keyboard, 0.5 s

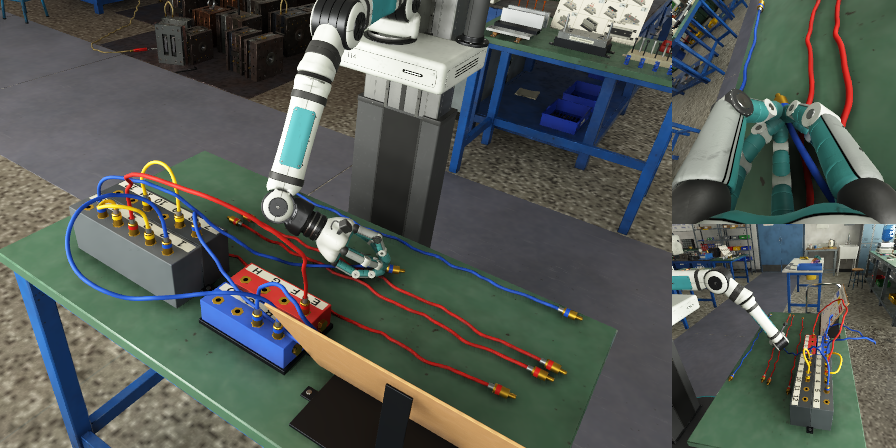R 146 764 962, 89 40 -20, -39 92 8, 12, tips 0 -15 143, 6 -3 145, 12 9 146, -10 6 147, -5 -3 145. Base. Camera 798, 4 57 82, 100 -6 0

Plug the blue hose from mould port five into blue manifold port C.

> d8 f14 w23 i4 j19 x11
